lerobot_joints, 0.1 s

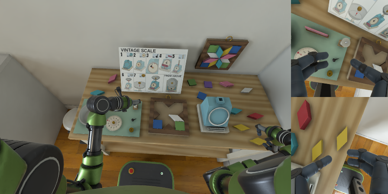R joints 67 5 108 43 -99 95, 326 -598 884, 12 -18 -98, -90 -43 -4, 33, tips 0 -25 129, 12 25 131, -12 25 131. L joints -2 -14 133 43 -83 110, 442 122 942, 37 -10 -92, 25 -95 20, 48, tips 0 33 130, 12 -32 131, -12 -32 131. Torso joints 630. Base. Camera 99 4 1621, 51 4 -86, 7 -100 0
{"right_j1.pos": 67.3, "right_j2.pos": 4.7, "right_j3.pos": 108.2, "right_j4.pos": 43.3, "right_j5.pos": -99.2, "right_j6.pos": 95.4, "right_grip.pos": 26, "right_thumb_x.pos": 0.0, "right_thumb_y.pos": -25.5, "right_thumb_z.pos": 129.4, "right_index_x.pos": 11.5, "right_index_y.pos": 24.8, "right_index_z.pos": 130.6, "right_middle_x.pos": -11.5, "right_middle_y.pos": 24.8, "right_middle_z.pos": 130.6, "left_j1.pos": -1.8, "left_j2.pos": -14.3, "left_j3.pos": 133.5, "left_j4.pos": 42.7, "left_j5.pos": -83.0, "left_j6.pos": 110.0, "left_grip.pos": 38, "left_thumb_x.pos": 0.0, "left_thumb_y.pos": 33.0, "left_thumb_z.pos": 129.7, "left_index_x.pos": 11.5, "left_index_y.pos": -32.2, "left_index_z.pos": 130.5, "left_middle_x.pos": -11.5, "left_middle_y.pos": -32.2, "left_middle_z.pos": 130.6, "t1.pos": 630.4, "forward.pos": 0.0, "left.pos": 0.0, "turn_left.pos": 0.0}

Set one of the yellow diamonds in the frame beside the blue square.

{"right_j1.pos": 67.5, "right_j2.pos": 14.3, "right_j3.pos": 93.4, "right_j4.pos": 41.5, "right_j5.pos": -99.9, "right_j6.pos": 100.0, "right_grip.pos": 26, "right_thumb_x.pos": 0.0, "right_thumb_y.pos": -25.3, "right_thumb_z.pos": 129.1, "right_index_x.pos": 11.5, "right_index_y.pos": 24.7, "right_index_z.pos": 130.7, "right_middle_x.pos": -11.5, "right_middle_y.pos": 24.7, "right_middle_z.pos": 130.7, "left_j1.pos": -1.8, "left_j2.pos": -14.3, "left_j3.pos": 133.5, "left_j4.pos": 42.7, "left_j5.pos": -83.0, "left_j6.pos": 110.0, "left_grip.pos": 38, "left_thumb_x.pos": 0.0, "left_thumb_y.pos": 33.0, "left_thumb_z.pos": 129.7, "left_index_x.pos": 11.5, "left_index_y.pos": -31.9, "left_index_z.pos": 130.6, "left_middle_x.pos": -11.5, "left_middle_y.pos": -31.9, "left_middle_z.pos": 130.6, "t1.pos": 630.5, "forward.pos": 0.0, "left.pos": 0.1, "turn_left.pos": 0.0}
